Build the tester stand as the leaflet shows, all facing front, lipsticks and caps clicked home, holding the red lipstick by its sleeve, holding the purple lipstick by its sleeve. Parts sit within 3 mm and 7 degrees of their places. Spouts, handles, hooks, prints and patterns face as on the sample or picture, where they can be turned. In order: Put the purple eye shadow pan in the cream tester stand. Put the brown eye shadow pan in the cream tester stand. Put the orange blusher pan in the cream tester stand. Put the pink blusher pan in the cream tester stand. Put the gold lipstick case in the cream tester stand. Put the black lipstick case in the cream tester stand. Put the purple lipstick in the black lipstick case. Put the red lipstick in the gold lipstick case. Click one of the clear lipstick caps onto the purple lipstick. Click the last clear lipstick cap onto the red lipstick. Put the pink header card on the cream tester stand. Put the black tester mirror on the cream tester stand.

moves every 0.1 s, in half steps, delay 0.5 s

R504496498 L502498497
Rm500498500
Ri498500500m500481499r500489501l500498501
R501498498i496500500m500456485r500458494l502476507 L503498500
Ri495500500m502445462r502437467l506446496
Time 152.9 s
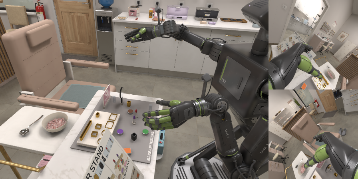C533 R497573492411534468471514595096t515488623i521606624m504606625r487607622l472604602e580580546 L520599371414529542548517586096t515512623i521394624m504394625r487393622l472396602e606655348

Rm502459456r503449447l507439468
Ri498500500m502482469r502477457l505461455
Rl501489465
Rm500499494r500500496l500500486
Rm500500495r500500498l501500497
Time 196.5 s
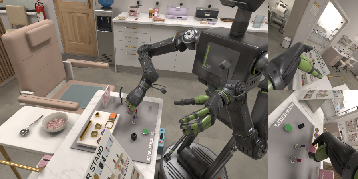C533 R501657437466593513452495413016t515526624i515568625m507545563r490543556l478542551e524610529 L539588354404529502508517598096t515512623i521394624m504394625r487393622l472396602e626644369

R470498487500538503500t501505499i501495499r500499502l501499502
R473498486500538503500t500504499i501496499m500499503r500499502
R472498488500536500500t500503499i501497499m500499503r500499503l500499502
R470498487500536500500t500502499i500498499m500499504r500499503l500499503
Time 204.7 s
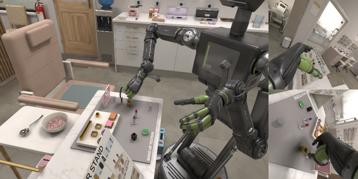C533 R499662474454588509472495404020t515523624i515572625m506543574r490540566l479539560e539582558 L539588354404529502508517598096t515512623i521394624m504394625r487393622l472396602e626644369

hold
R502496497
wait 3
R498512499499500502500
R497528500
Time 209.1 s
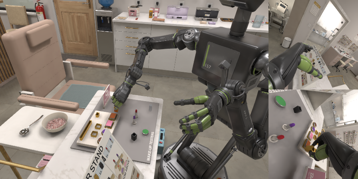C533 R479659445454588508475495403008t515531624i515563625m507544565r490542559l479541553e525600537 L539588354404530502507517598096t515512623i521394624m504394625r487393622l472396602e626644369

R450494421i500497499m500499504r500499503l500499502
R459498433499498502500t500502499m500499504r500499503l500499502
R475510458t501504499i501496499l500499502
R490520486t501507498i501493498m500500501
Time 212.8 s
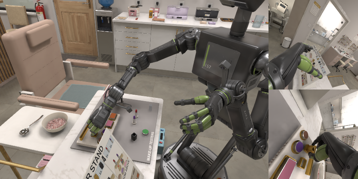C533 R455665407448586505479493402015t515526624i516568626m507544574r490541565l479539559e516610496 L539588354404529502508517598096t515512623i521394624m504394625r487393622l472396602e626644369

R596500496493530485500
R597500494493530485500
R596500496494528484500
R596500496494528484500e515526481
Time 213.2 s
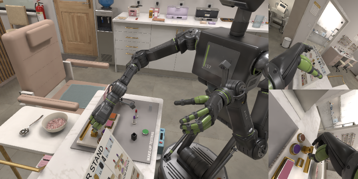C533 R461659407451587506473492404020t515523624i515571626m507544574r490540566l479539559e515609499 L539588354404529502508517598096t515512623i521394624m504394625r487393622l472396602e626644369

R594502498495528487500
R582504498496524488500
R563506497495520489500
R537516499497512493500
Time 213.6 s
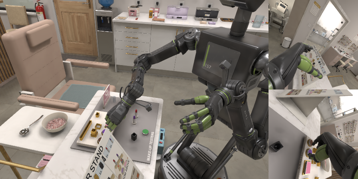C533 R482660406463592510452490413020t515522624i515571626m507544574r490540566l479539559e519616500 L539588354404529502508517598096t515512623i521394624m504394625r487393622l472396602e626644369

R516522501
R503516502
hold
hold
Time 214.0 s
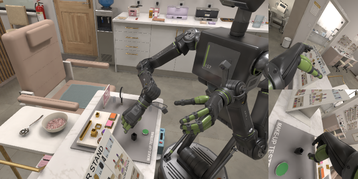C533 R501661406475596512435493424020t515522624i515571626m507544574r490540566l479539559e523622496 L539588354404529502508517598096t515512623i521394624m504394625r487393622l472396602e626644369

hold
hold
hold
R500498503
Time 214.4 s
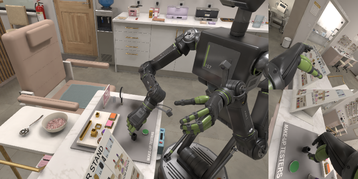C533 R506665406479597512431494428020t515522624i515571626m507544574r490540566l479539559e526626495 L539588354404529502508517598096t515512623i521394624m504394625r487393622l472396602e626644369

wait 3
R502514501
R502528501500498500500
R502532501
R502524501
R502512501
hold
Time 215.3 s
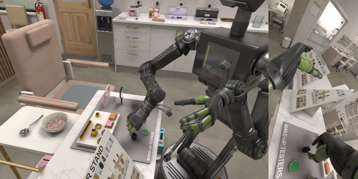C533 R506665406479597512431494428020t515522624i515571626m507544574r490540566l479539559e526626495 L539588354404529502508517598096t515512623i521394624m504394625r487393622l472396602e626644369

hold
Rt500505500i500494500
hold
Ri500494499
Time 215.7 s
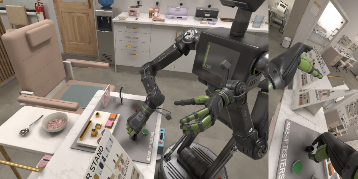C533 R506671406479597512432494427020t515522624i515571626m507544574r490540566l479539559e528627496 L539588354404529502508517598096t515512623i521394624m504394625r487393622l472396602e626644369

Rt500504500i500496499
Rt500501500i500496499
Rt501512496i502486496m500500498r500500498l500500499
Rt501506499i501495499m499500500r500500499
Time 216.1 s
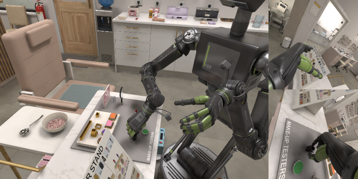C533 R506671406479597512432494427017t515525624i515569626m507544574r490540566l479539559e528628496 L539588354404529502508517598096t515512623i521394624m504394625r487393622l472396602e626644369

Rt502518495i503486495m500500498r500500498l500500498
Rt503528490i505476490m500500497r500500497l501500497
Rt503527490
Rt502524491i504477491m500500497r500500497l501501498
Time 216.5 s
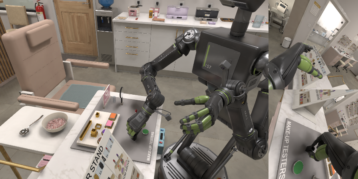C533 R506671406479597512432494427010t515528624i515563625m507544574r490540566l479539559e528628496 L539588354404529502508517598096t515512623i521394624m504394625r487393622l472396602e626644369

Rt502520493i504481493m500500497r500500497l501501498
Rt502517494i503484494m500500497l500500498
R502496501t501512496i502488496m500500497r500500497l500500498
R500484500t501510497i501490497m500500497l500500498
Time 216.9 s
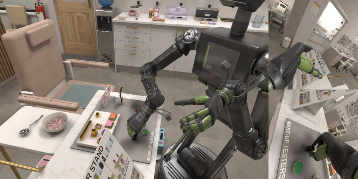C533 R506671406479597512432494427007t515531624i515562625m506544571r490540563l479539557e528628496 L539588354404529502508517598096t515512623i521394624m504394625r487393622l472396602e626644369

R496472502i501490497m500500497r500501498l500501498
R474470509502492501500m500500497l500501498e479474512
R451472517500482500500t501512497i501488497m500501498r499501499
R428472526500476500500m500501498r499501499l500501499
R416472529500472500500
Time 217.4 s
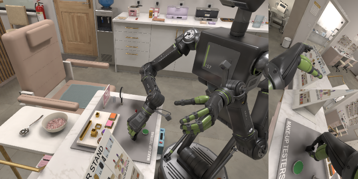C533 R506671406479597512432494427007t515531624i516562625m507544567r490540559l479540554e528628496 L539588354404529502508517598096t515512623i521394624m504394625r487393622l472396602e626644369

R411472530500470500500t501510498i501490497r500501499
R411472530498470499500t501507498i501493497r500502499
R411472530498472499500t501505499i501495499m500500501
R411472530500472500500t501504499i501497499m500500502r500500501l500500501
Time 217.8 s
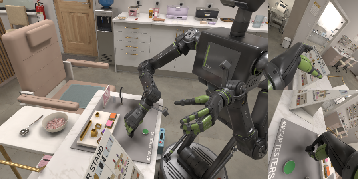C533 R501666407478597511437494423008t515530624i516562625m507544564r490541557l478541552e524623499 L540588354404529502508517598096t515512623i521394624m504394625r487393622l472396602e626644369

R413472530500470500500t501506499i501495499m500499503r500499502l501499502
R422476528500472500500i501494498m500500502l501499501
R443496519499480502500t500507498i500493498
R468516512499488502500
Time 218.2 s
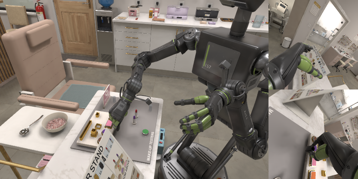C533 R481661413476597506455494411009t515530624i515562625m507545562r490542556l478542551e519613508 L539588354404529502508517598096t515512623i521394624m504394625r487393622l472396602e626644369

R489528505500494500500
R499526502t500508498i501492498m500500499r500501499
R503516500t501510498i502490498l500501499
Ri502490497m500500498r500501498
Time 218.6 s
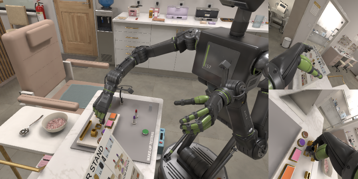C533 R462655420476597501474495404009t516530624i516563625m507544565r490542558l479541552e515605510 L539588354404529502508517598096t515512623i521394624m504394625r487393622l472396602e626644369

hold
Rt501507498i501493498
Rt501506499i500495499m500500501r500500501
Rt501504499i500496499m500500502r500499502l500499501
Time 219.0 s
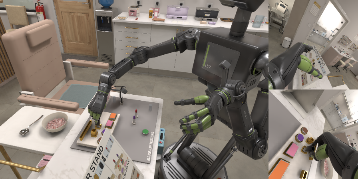C533 R457660421476597499479494402009t515530624i515563625m507545565r490542558l479541552e515606507 L539588354404529502508517598096t515512623i521394624m504394625r487393622l472396602e626644369

R506498499i500497499m500500503r500499503l501499502
Rt500503499i500497499m500499504r500499503l501499503
Rt500502499i500498499m500499504r500499503l501499503
R503496500t500503499i500496499
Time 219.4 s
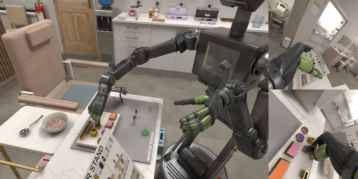C533 R457661421476597499479494402009t515530624i516562625m507545563r490543556l478542551e515607507 L539588354404529502508517598096t515512623i521394624m504394625r487393622l472396602e626644369

Rt500506499i501493499
Rt501511497i502489497m500501499r500501499l500500499
R503496500499500502500t501514496i502486495m500500497r500501497l500501498
R503498500498500503500t501511497i502490497
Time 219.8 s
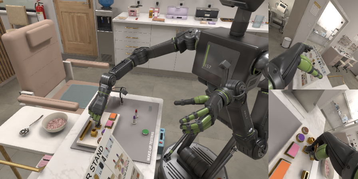C533 R458661421476597499479494402009t515530624i515563625m507544566r490542559l479541553e515607507 L539588354404529502508517598096t515512623i521394624m504394625r487393622l472396602e626644369

R503500500498500503500t500509498i501492498m500500497r499501497l500501498
R503502500498500503500t500508498i501493498l500501498
R502504501498500503500m500501498r500501498
R502510501t501506498i501494498
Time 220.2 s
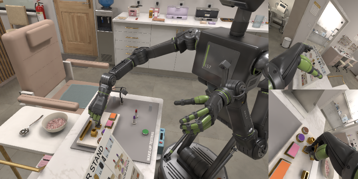C533 R458661421476597499479494402008t515530624i515563625m507544568r490541561l479540555e515607507 L539588354404529502508517598096t515512623i521394624m504394625r487393622l472396602e626644369

R502514501t501505499i501495499m499500500r500500501l500500501
R503516500m499500502
R503510500t500503500i500497500m500500501
Rt499500500i500499500m501500499r500500499l500500499
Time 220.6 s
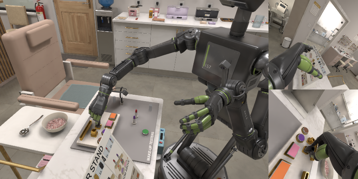C533 R458662420474596498480492402008t515530624i515563625m507544565r490543557l478541552e516607508 L539588354404529502508517598096t515512623i521394624m504394625r487393622l472396602e626644369

R503498500t500498500i500502500
Rt500497499i500503499
Rt500498500
Rm500500502r500500501l501500501
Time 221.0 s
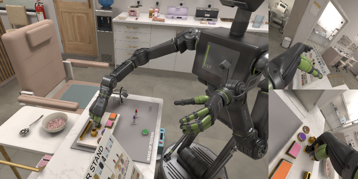C533 R458665421473596497480491402009t515530624i516563625m506544564r490543558l478542552e516609508 L539588354404529502508517598096t515512623i521394624m504394625r487393622l472396602e626644369

Rt500499500i500501500m499499506r500499502l500500503
Rm499499507r500498506l500499504
Ri499501501m499500506l501498506
Rm500500502l501498503
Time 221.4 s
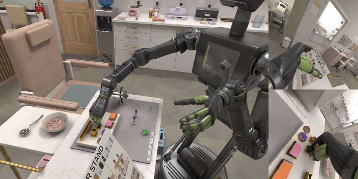C533 R458666420473596497480491402012t515528624i516565625m507544563r490543557l478542551e517609508 L539588354404529502508517598096t515512623i521394624m504394625r487393622l472396602e626644369

Rm500500502r500500502l501499503
Rm500500502r500500502
Rr500500502l500500502
R503490500m500500502r500500502
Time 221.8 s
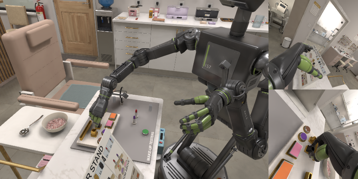C533 R458666420473596497480491402014t515526624i515567625m506543568r490541559l478541554e517609508 L539588354404529502508517598096t515512623i521394624m504394625r487393622l472396602e626644369

R503474500
R502464501m500501502
R503462500
R503472500
hold
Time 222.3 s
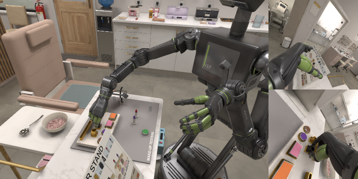C533 R458666420473596497480491402014t515526624i515568626m506543572r490540565l479539559e517609508 L539588354404529502508517598096t515512623i521394624m504394625r487393622l472396602e626644369

R502494501
hold
hold
Rt500498501i500502500
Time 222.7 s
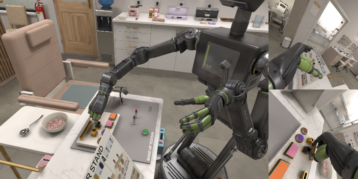C533 R458659420473596497480491402015t515526624i515568626m506544574r490540566l478539559e516607509 L539588354404529502508517598096t515512623i521394624m504394625r487393622l472396602e626644369

Rt500491502i500511501m499501511
Rt500478502i504524501m498511532
Rt500469499i508532499m497541547
Rt501471497i507525497m499554538
Ri505514497m502549517
Rt500492498m503528502
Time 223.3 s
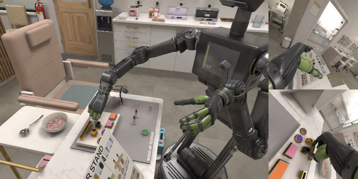C533 R458658421473596497480491402017t515525625i515569626m506544575r490540566l478539559e516606509 L539588354404529502508517598096t515512623i521394624m504394625r487393622l472396602e626644369

hold
Ri501503499
hold
hold
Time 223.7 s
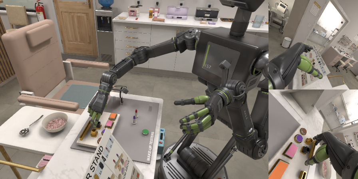C533 R458658421473596497480491402088t515492624i522602625m504588626r490540566l478539559e516606509 L539588354404529502508517598096t515512623i521394624m504394625r487393622l472396602e626644369

R507490500t500516501i500488501m500488500
R515484503500502500500
R526486508500504497500t500514501i500488500m500488500e499490519
R536496511499506494500t500512500i500491499m500488500
R541500511497508493500t500514500i500490500m500488500
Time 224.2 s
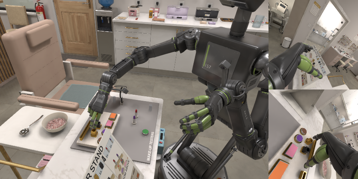C533 R458658421473596497480491402096t515488623i524605625m506606625r490540566l478539559e516606509 L539588354404529502508517598096t515512623i521394624m504394625r487393622l472396602e626644369

R544500511497508493500t500513500i500488500m500488500
R542500513499508494500t500511500i500488500m500488500
R542500513499510494500t500509500i500488500m500488500
R544500511497510493500t500508500i500489500m500488500
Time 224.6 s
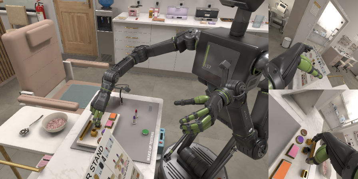C533 R461656422474597497478491403073t515504624i523591626m506593625r490540566l478539559e516605512 L539588354404529502508517598096t515512623i521394624m504394625r487393622l472396602e626644369

R544500511497508493500t500504499i500497499m500497499
R542500513497508493500t500502500i500496500m500496500
R542500513499508494500t500505499i500496499m500497499
R544500514500508493500t501514497i499491499m500492498r500500497l501500498
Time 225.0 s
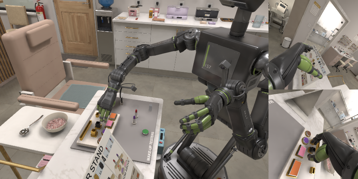C533 R470657424478598497471491405042t515519625i523576625m506577625r490540566l478539559e517606518 L539588354404529502508517598096t515512623i521394624m504394625r487393622l472396602e626644369

R544500511499508492500t500503500i500499500m500498500r500499500l501500500
R542500513497508493500t500496501i500502501m500501501r500500501
R544500511499508494500i501504501l500500501
R542500513499508494500
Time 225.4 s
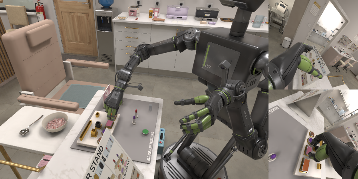C533 R479657427483598497464491407029t515525624i523569625m506569625r490540566l478539559e520607523 L539588354404529502508517598096t515512623i521394624m504394625r487393622l472396602e626644369

R542500513497508493500
R544500511497508493500
R544502511500508493500
R542500513500508493500
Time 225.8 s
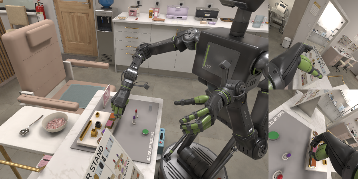C533 R488658430488599496458491410022t515529624i523566625m506566625r490540566l479539559e522607527 L539588354404529502508517598096t515512623i521394624m504394625r487393622l472396602e626644369

R541500511497508493500
R539500510499508494500
R533500508498506496500
R519498504
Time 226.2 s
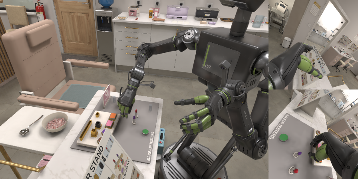C533 R497659432492600495452492412026t515526624i524567625m506567625r490540566l479539559e524608531 L539588354404529502508517598096t515512623i521394624m504394625r487393622l472396602e626644369

R506498502
hold
hold
R501510498503500500500
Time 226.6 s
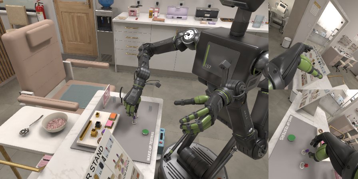C533 R505659435497600495447494416026t515526624i524567625m506567625r490540566l479539559e527609534 L539588354404529502508517598096t515512623i521394624m504394625r487393622l472396602e626644369

R501522498
R501532498
R502534501
R502528501e502506497
